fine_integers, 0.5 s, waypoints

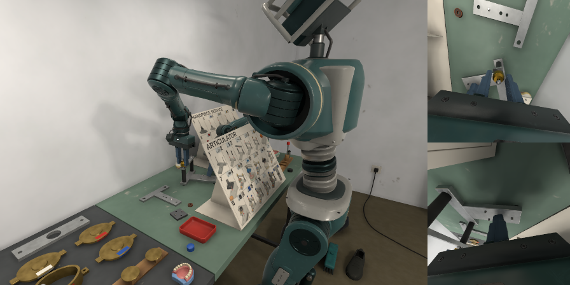R 432 -19 33, 4 54 -84, -85 -42 -31, 0. L 500 78 111, 0 0 -100, 100 -3 0, 30. Base. Camera -141 768 510, 54 -78 -32, -82 -57 -1
43191,-1906,3259,-22598,12882,3271,0,49970,7759,11051,-22579,-21803,2,2985,0,0,0

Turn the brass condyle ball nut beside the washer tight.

43192,-1897,2463,-22647,13015,3289,0,49984,7797,11011,-25579,-18145,27,0,-13,18,2
